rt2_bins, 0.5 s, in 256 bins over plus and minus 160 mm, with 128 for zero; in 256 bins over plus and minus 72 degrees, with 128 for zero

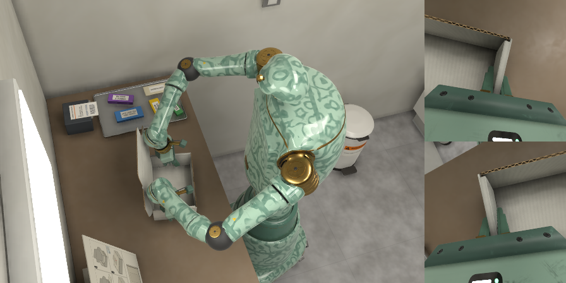R 411 -99 25, -38 0 -93, 0 100 0, 10. L 408 142 25, -38 1 -93, 2 100 0, 9. Base. Camera 492 993 1705, -12 -57 -81, -99 13 5

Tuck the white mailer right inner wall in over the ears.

0 128 128 128 128 129 129 255 130 128 130 128 124 128 186 128 128 128
